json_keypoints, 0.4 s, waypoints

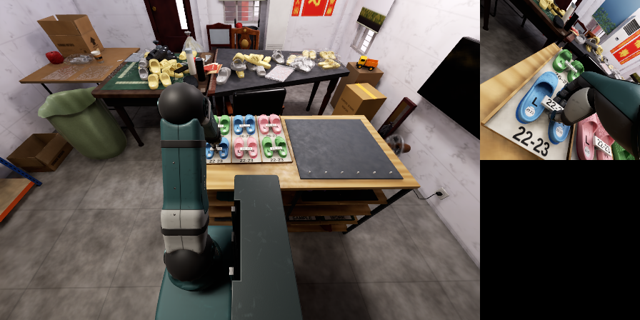R 74 -570 58, 0 -3 -100, -1 -100 3, 18, tips 14 29 125, 21 61 126, 5 62 125. Base. Head -90 50. Camera -60 96 746, 0 -64 -77, -100 0 0
{"arm": {"points": [73.8, -566.8, 177.7, 74.2, -551.2, 57.2, 74.0, -589.2, 58.3], "thumb": [14.5, 28.8, 125.0], "index": [21.2, 61.3, 126.1], "middle": [4.6, 62.4, 125.4]}, "base": [0.0, 0.0, 0.000], "head": [-1.570, 0.872]}

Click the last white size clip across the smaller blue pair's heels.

{"arm": {"points": [76.1, -553.8, 189.1, 76.5, -531.1, 68.8, 76.7, -579.6, 69.5], "thumb": [15.4, 25.7, 123.9], "index": [21.2, 69.5, 125.0], "middle": [4.5, 67.8, 125.2]}}
